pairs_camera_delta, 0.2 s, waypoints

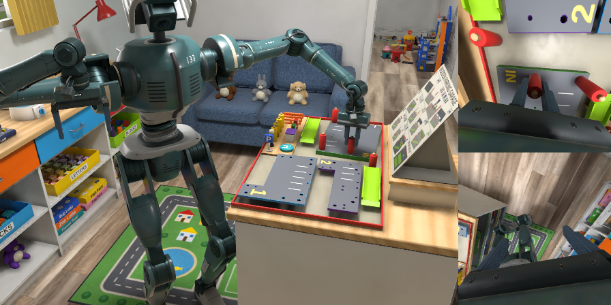R -382 -59 1129, 2 89 46, -95 17 -28, 110. L 469 -39 1629, 3 90 44, -85 -20 48, 26. Base. Camera 800, -3 -89 -46

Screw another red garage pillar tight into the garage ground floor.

R: position x=+0 y=+0 z=+0 | L: position x=+0 y=-1 z=-1 rotation rx=+1.0 ry=+24.9 rz=+12.0 grip=-8
